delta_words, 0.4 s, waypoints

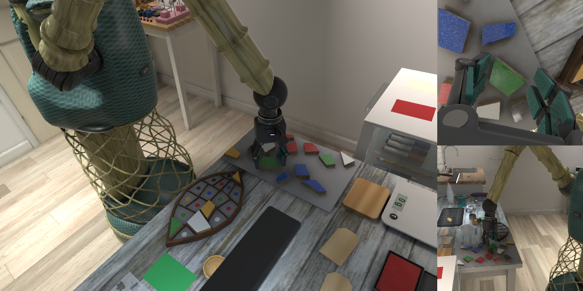R 95 618 634, 0 100 0, -100 0 -7, 66. Camera 668, -6 65 75, 100 10 0

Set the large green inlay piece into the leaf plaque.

R left 2 near 1
